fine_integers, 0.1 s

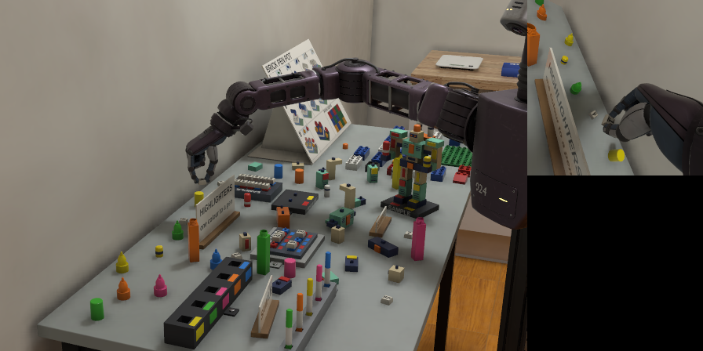R 497 -527 884, 0 0 -100, 98 -20 0, 4, tips 13 28 105, 14 52 106, 5 38 53, -8 35 48, -18 34 43. Base. Camera 1092 1074 1519, -40 -85 -35, -91 42 1
49714,-52654,88402,24330,19827,-22,395,1338,2804,10454,1438,5155,10557,542,3762,5285,-797,3452,4782,-1797,3415,4326,0,0,0

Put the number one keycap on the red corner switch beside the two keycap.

49761,-52636,88354,24348,19834,-15,0,1570,4309,9949,1572,3777,10066,543,3783,5262,-804,3478,4761,-1738,3359,4364,-10,-10,0
